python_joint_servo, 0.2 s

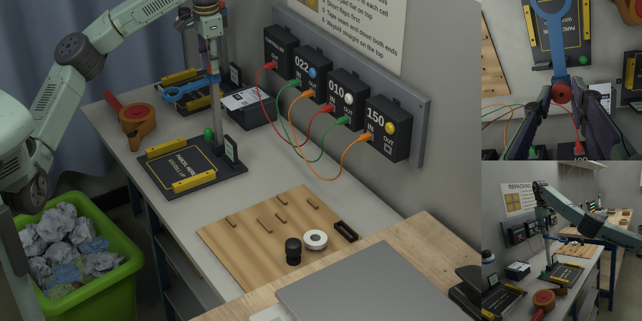R joints -25 115 72 60 75 116 165, 791 -93 290, 0 -2 -100, 48 88 -1, 27. Torso joints 609. Camera -363 -1208 1165, 60 54 -60, 64 -77 -6
arm.servo_j([-0.428, 2.002, 1.264, 1.051, 1.306, 2.019, 2.888])
arm.gripper.move(0.027)
torso.move(0.609)

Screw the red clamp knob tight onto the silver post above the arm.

arm.servo_j([-0.430, 2.006, 1.271, 1.053, 1.299, 2.013, 2.775])
arm.gripper.move(0.040)
